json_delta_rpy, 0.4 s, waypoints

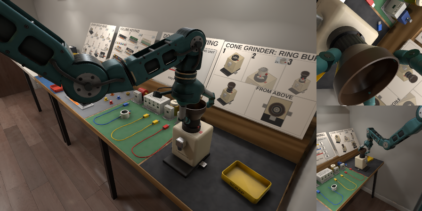R 619 -120 1036, 57 15 -81, 79 19 59, 81, tips 0 -53 152, 40 23 152, -41 24 152. Base. Camera 165 -449 1355, 58 65 -49, 75 -67 -1

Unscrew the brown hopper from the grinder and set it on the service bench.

{"arm": {"position": {"x": 0.2, "y": -2.9, "z": 0.1}, "rotation": {"roll": -0.3, "pitch": -0.1, "yaw": 44.0}, "grip": 0.45, "thumb": {"thumb_x": 0.0, "thumb_y": 21.7, "thumb_z": -3.1}, "index": {"index_x": -30.5, "index_y": -16.5, "index_z": -10.5}, "middle": {"middle_x": 29.5, "middle_y": -15.0, "middle_z": -9.0}}}
